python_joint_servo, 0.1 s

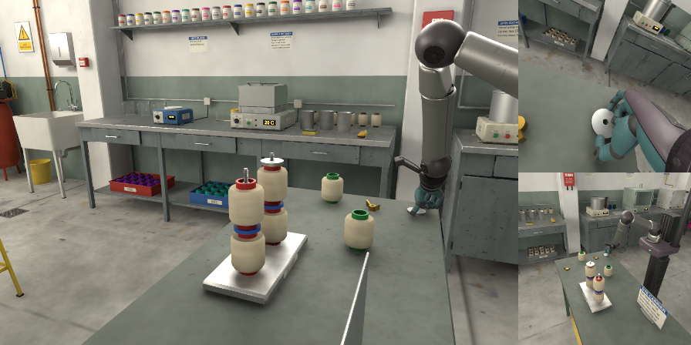R joints 0 67 -32 115 40 -12 58, 391 -290 -1, 24 -5 -97, -24 -97 -1, 32, tips 16 15 109, 16 80 109, 6 43 74, -10 40 66, -22 39 60. Torso joints 810. Base. Camera 399 922 456, 40 -88 -28, -91 -41 -1
arm.servo_j([-0.006, 1.166, -0.562, 2.005, 0.703, -0.207, 1.006])
arm.gripper.move(0.032)
arm.move_thumb(0.016, 0.015, 0.109)
arm.move_index(0.016, 0.080, 0.109)
arm.move_middle(0.006, 0.043, 0.074)
arm.move_ring(-0.010, 0.040, 0.066)
arm.move_little(-0.022, 0.039, 0.060)
torso.move(0.810)
base.move(0.000, 0.000, 0.000)

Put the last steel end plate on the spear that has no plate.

arm.servo_j([-0.005, 1.172, -0.558, 2.001, 0.704, -0.209, 1.007])
arm.gripper.move(0.016)
arm.move_thumb(0.016, 0.026, 0.109)
arm.move_index(0.017, 0.068, 0.108)
arm.move_middle(0.006, 0.043, 0.071)
arm.move_ring(-0.010, 0.040, 0.063)
arm.move_little(-0.021, 0.039, 0.057)
